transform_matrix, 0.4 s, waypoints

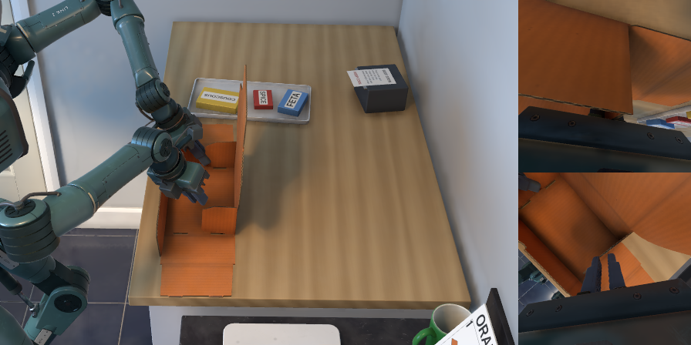R 534 -108 115, 37 29 -88, 85 -49 20, 12. L 535 126 32, 54 0 -84, -1 100 0, 2. Base. Camera 627 -1321 1187, 2 77 -64, 100 0 3
right matrix: 0.376 0.848 0.374 0.534 0.819 -0.493 0.295 -0.108 0.434 0.195 -0.879 0.115; gripper: 0.012
left matrix: -0.841 -0.010 0.541 0.535 -0.010 1.000 0.004 0.126 -0.541 -0.002 -0.841 0.032; gripper: 0.002
base: 0.000 0.000 0.000

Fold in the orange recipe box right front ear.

right matrix: 0.288 0.926 0.244 0.438 0.873 -0.358 0.330 -0.159 0.393 0.118 -0.912 0.128
left matrix: -0.833 -0.011 0.553 0.534 -0.008 1.000 0.007 0.126 -0.553 0.001 -0.833 0.023; gripper: 0.000
